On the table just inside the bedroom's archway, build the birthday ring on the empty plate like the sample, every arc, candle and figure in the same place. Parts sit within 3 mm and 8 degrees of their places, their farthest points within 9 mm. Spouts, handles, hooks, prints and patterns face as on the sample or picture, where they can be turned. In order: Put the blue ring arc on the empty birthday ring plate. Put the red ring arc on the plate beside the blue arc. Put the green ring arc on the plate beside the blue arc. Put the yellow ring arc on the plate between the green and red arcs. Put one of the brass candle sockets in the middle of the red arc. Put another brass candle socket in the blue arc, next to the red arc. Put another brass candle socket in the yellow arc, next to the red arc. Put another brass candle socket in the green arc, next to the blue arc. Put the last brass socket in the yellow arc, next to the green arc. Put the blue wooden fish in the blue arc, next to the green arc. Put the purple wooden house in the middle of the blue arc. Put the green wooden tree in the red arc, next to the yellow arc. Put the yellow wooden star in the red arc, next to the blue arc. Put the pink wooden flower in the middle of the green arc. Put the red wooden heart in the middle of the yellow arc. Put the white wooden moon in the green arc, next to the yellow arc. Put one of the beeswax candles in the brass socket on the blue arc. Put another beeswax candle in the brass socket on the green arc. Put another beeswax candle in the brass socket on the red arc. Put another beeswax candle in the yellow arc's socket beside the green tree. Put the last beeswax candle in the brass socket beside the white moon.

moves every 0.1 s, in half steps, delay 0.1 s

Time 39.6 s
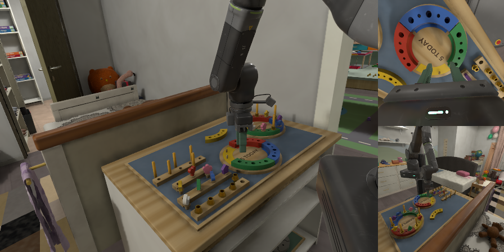C523 R534592421500600499505499400044e537449386

R475500591500462500500
R474502593500462500500
R475500591502462501500
R474500587502464501500
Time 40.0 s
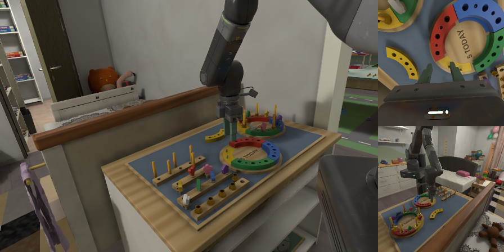C523 R529592440500600499530499405044e537456391

R478500577502464501500
R483502566502466501500
R486502552502468501500
R490504537502472501500
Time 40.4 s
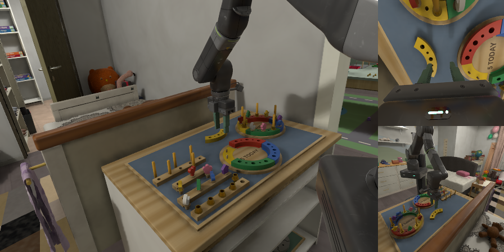C523 R524593457500600500555500416044e537465397

R495504519500484500500
R499504504500494500500
R501504498
R501504498
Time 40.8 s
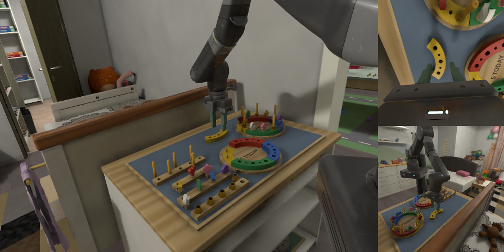C523 R523594463500600499566499425044e536470399

R501502498
hold
hold
hold
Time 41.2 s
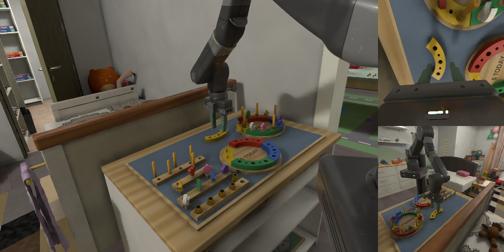C523 R523595463500600500566500425044e536470399

R500510500
R500524500
R502530501
R500528500
R501522498
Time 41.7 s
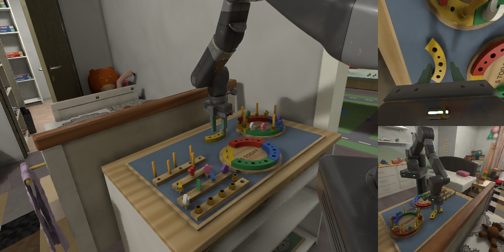C523 R523600463500600499566500425044e536474400

R501516496
R501506498
hold
hold
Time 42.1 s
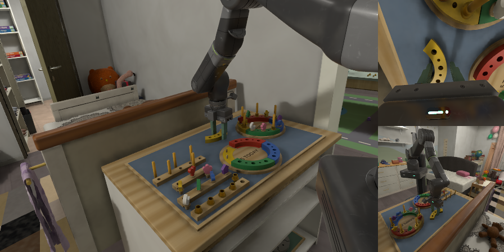C523 R522604463500600500566500425044e535477401

R501498498500500500460
R501498498500500500460
R501498498500500500460
hold
R503498499502500501460
R503498499502500501490
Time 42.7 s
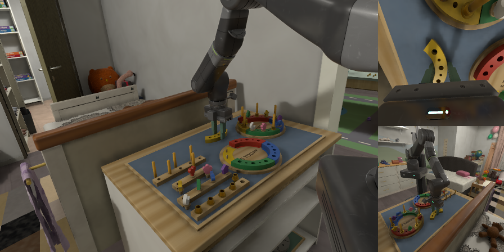C523 R522604463500600500566500425031e535477401

R501498498500500500490
R501498498500500500490
hold
hold
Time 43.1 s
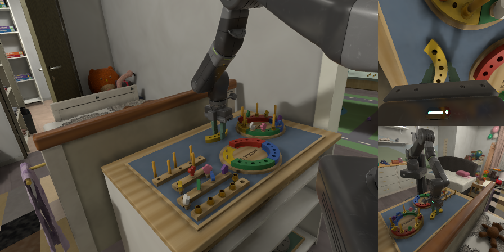C523 R523604463500600500566500425031e535477401

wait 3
R501480498
R501462498
R501458498500502500500
R501464498500506500500
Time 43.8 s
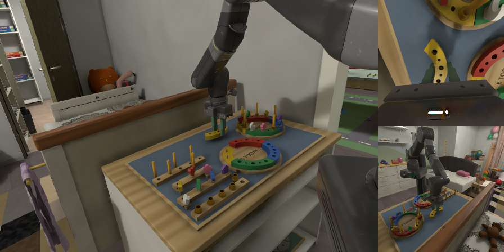C523 R523598463500600500565500424031e536472400

R500470494500516500500
R501478487500528500500
R502482484500534500500
R501486481500534500500
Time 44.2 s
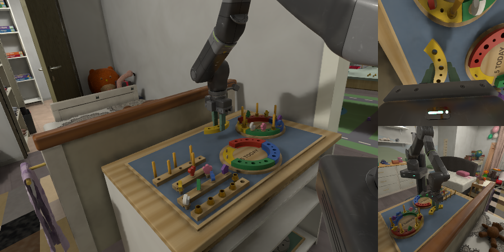C523 R523593461500600500550500414031e537467398

R502490479500534500500
R502492479500536500500
R502494477500536500500
R501494475500536500500
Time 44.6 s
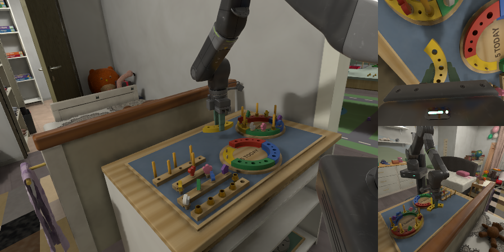C523 R523592456500600500525500403031e536464396

R501494477500536500500
R502496477500536500500
R502496477500536500500
R503496475500538500500
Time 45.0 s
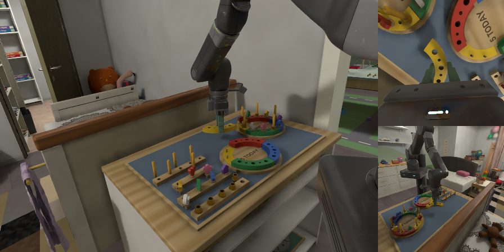C523 R523591452500600500497500400031e536461394

R501496475500538500500
R501498477500536500500
R502500477500536500500
R502498477500538500500
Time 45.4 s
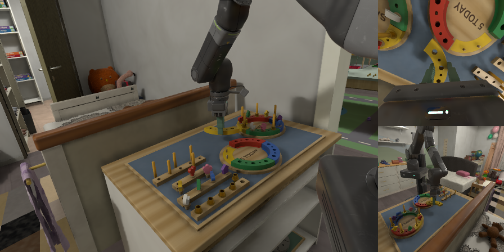C523 R523591447500600500469500405031e535458392

R503498475500538500500
R501498477500538500500
R501498477500538500500
R502498477500538500500
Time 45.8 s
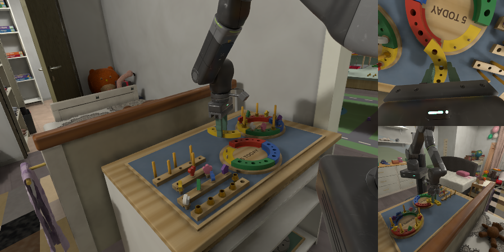C523 R523591442500600500443500418031e535456390

R503498475500538500500
R501498475500538500500
R501498477500536500500
R502500477500536500500
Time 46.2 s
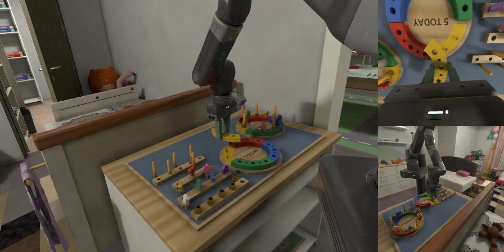C523 R524591437500600500422500438031e534454388

R503500475500538500500
R502500477500538500500
R502500477500536500500
R501500475500534500500
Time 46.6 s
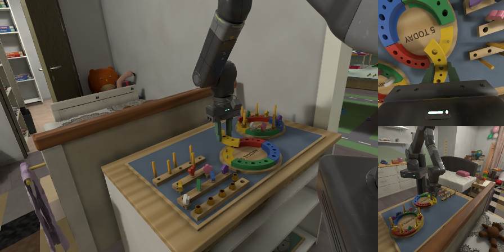C523 R524592432501600500407500463031e533453386

R501500475502534501500
R501500477502536501500
R502500477499536502500
R502502477499534502500
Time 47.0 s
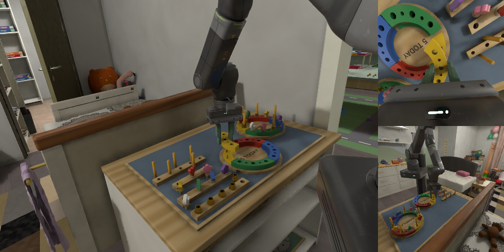C523 R524592427500600500401500489031e532451385

R502506479500534500500
R500508483500530500500
R503508488500518500500
R502506494
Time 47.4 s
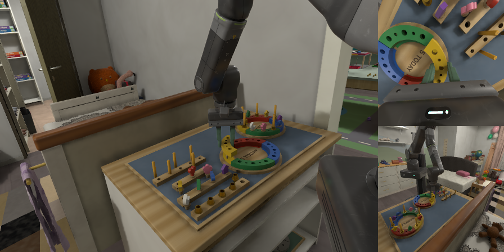C523 R524594424500600500400500510031e531451384

R501504498
R500504500
R500504500
R501504498
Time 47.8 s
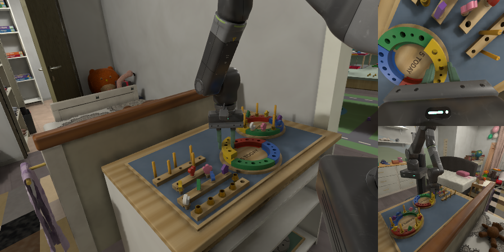C523 R524596424500600500401500510031e531453385

R501502498
hold
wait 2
R501500498
R500502500500502500500
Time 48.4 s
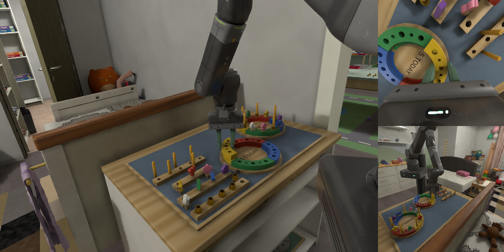C523 R524596424500600500401500510031e531453385

R500506500
R501508498
R501508498
R501508498
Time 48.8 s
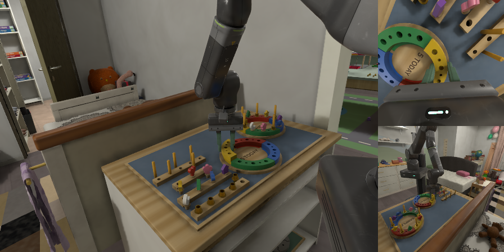C523 R524598424500600500401500511031e530455386

R501508498
R501510498
R501514498
R501516498
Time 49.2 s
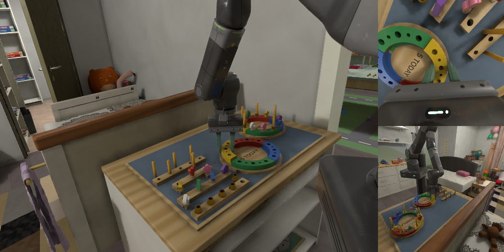C523 R524599424500600500401500511031e530456387

R501518498
R501518498
R501516498
hold
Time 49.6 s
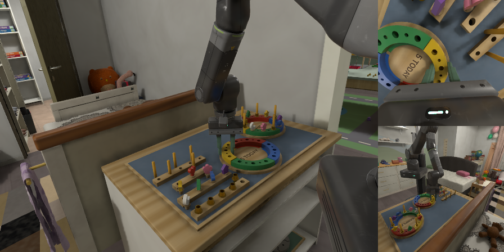C523 R524601424500600500401500511031e529458387

hold
hold
R501502498
R501498498500500500514
hold
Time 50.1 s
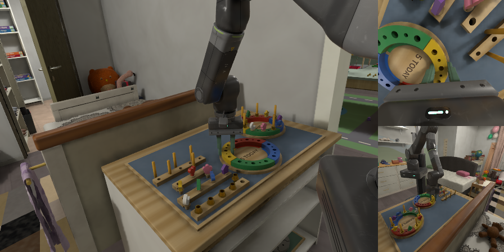C523 R524601424500600500401500511031e529458387

R501496498
hold
R501494498
R501478498
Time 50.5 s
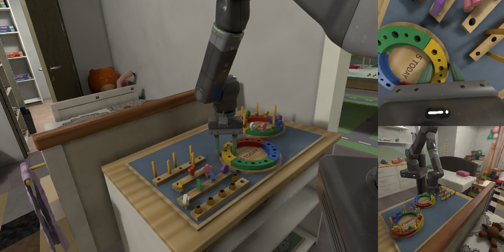C523 R524601424500600500401500511045e529457387

R502460494500500500481
R503450475500498500500
R502452451500496500500
R503462428500492500500
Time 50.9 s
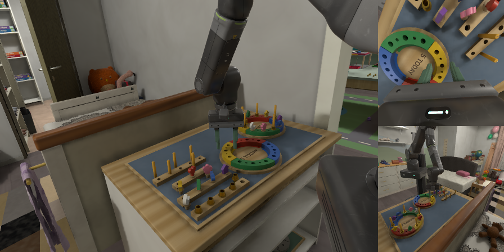C523 R524593421500600500401500510045e531451384

R505476412500488500500
R505486405500486500500
R505492405500486500500
R505500416500488500500
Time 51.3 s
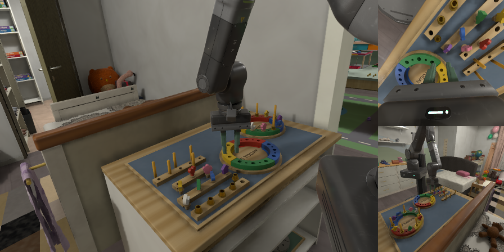C523 R525588399500600500400500500026e527441371

R506508431500490500500
R505520455499492502500
R502528477
R501522492
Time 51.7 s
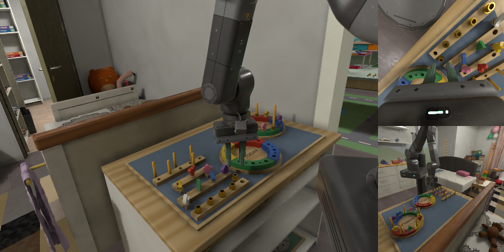C523 R526591389500600500400500494026e524441368

R501512498
R500506500
R500504500
R501506498
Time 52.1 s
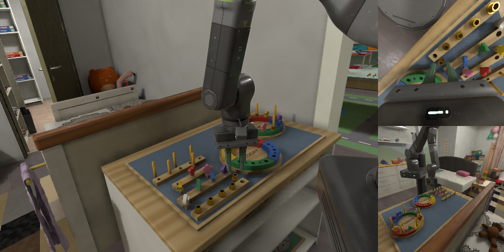C523 R525594388499600500400500494026e521445370

R503506499
hold
hold
hold
R500512500
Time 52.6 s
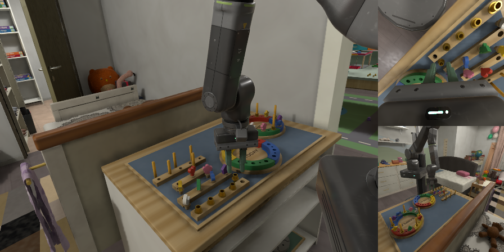C523 R526595388499600500400500494026e521446370

R500526500
R500526500
R503520499
R503510499
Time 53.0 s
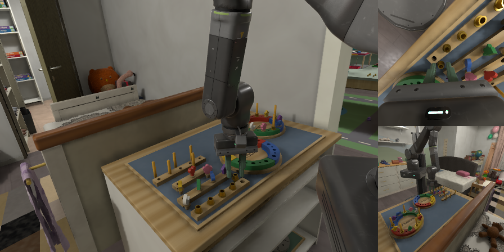C523 R525600388500600500400500494026e519450372

hold
hold
R500498500500500500474
hold
R501500498
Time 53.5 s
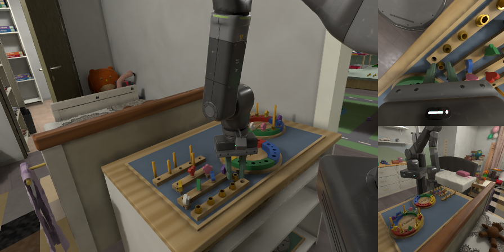C523 R525601389500600500400500494026e518451373

hold
hold
hold
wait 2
R502480501
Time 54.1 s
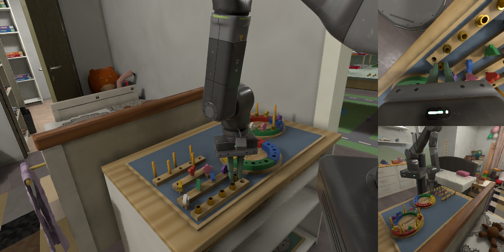C523 R525601388500600500400500494014e518451373

R502460501
R502442501
R505434509
R517446539
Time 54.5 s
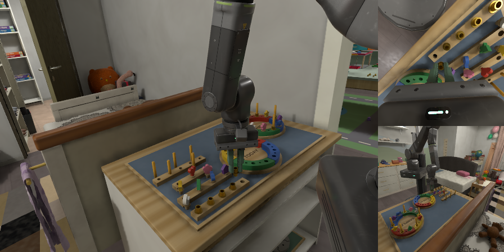C523 R526593389499600500400499494014e522444369

R530470572
R535490591
R536500594501500498500
R537506592
